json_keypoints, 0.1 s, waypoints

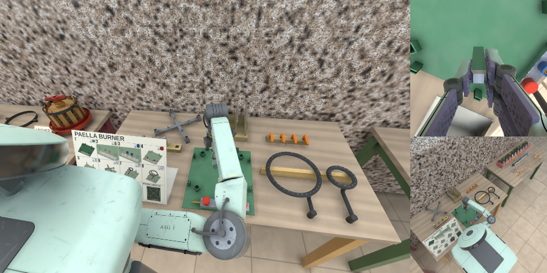R 544 -283 150, 0 0 -100, -86 -50 0, 15. Base. Camera 62 -330 785, 68 13 -72, 15 -99 -3
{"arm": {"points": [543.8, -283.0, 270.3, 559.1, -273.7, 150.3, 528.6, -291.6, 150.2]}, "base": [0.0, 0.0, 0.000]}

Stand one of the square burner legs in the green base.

{"arm": {"points": [528.5, -308.6, 267.2, 536.8, -302.9, 147.2, 520.0, -314.2, 147.2]}, "base": [-0.5, -0.2, 0.000]}
